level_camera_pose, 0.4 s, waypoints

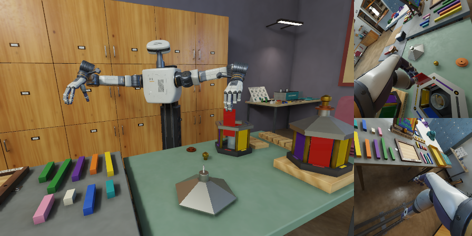R -575 86 972, 0 100 0, -35 0 -94, 96, tips 15 -12 123, 21 106 124, 4 106 125, -13 107 122, -28 104 102. L 250 134 800, -3 100 -6, 54 6 84, 0, tips 15 -39 124, 24 -52 125, 5 -53 125, -10 -42 56, -22 -41 51. Base. Camera 368, -1 21 98, 100 4 0
R356521493500600500465500406096t500500500i500500500m500500500r500500500l500500500 L562533450497600494554506584000t500500500i500500500m500500500r500500500l500500500 B500500500

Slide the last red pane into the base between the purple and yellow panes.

L563550450498600494553506584001t502486495i498508497m500505497l501501501
